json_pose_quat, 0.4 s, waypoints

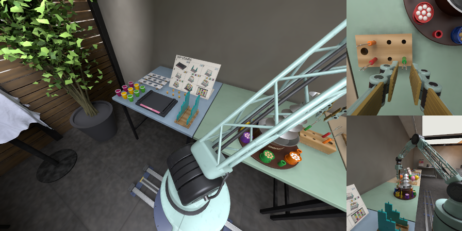R -492 -702 946, 0 0 -100, 96 -27 0, 25. Base. Camera 21 141 1443, 35 -59 -73, -86 -51 0
{"arm": {"position": [-0.492, -0.702, 0.946], "rotation": [0.001, -0.797, -0.603, -0.002], "gripper": 0.025}, "base": [0.000, 0.000, 0.000]}

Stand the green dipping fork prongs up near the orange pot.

{"arm": {"position": [-0.492, -0.702, 0.853], "rotation": [0.000, -0.797, -0.603, -0.001]}}
